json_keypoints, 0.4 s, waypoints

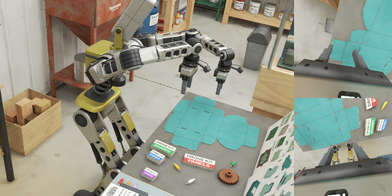R 447 -85 241, 0 0 -100, 3 -100 0, 63. L 536 244 105, 0 0 -100, 10 -99 0, 63. Base. Camera 842 -1420 1020, -34 78 -53, 89 45 9
{"right": {"points": [447.7, -85.2, 361.0, 446.1, -43.6, 241.0, 448.2, -126.5, 240.9]}, "left": {"points": [535.6, 243.6, 224.5, 539.9, 202.4, 104.6, 531.6, 284.8, 104.5]}, "base": [0.0, 0.0, 0.000]}

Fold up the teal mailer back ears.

{"right": {"points": [505.6, -106.4, 285.5, 505.5, -80.8, 165.5, 505.5, -131.8, 165.5]}, "left": {"points": [541.7, 239.7, 205.5, 544.6, 213.8, 85.6, 539.4, 265.3, 85.5]}, "base": [-0.1, 0.0, 0.000]}
